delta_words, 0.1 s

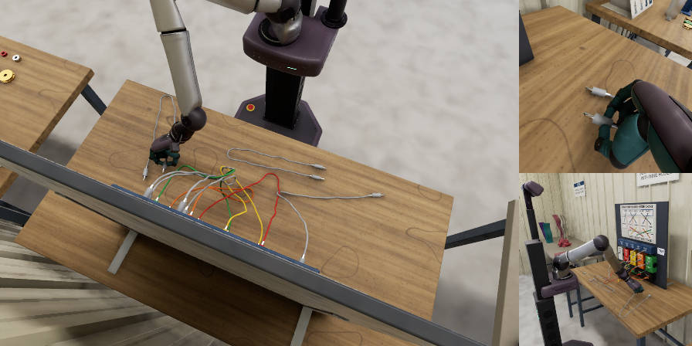R -324 968 409, -7 92 -39, -99 0 17, 2, tips 18 34 106, 18 57 108, 6 45 63, -10 41 57, -22 41 52. Base. Camera 998, 0 93 37, 100 0 0

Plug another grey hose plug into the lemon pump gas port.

R right 2 up 61 cw 1 close 2t503521488i505481487m500500500r500500500l500500500 B500500500
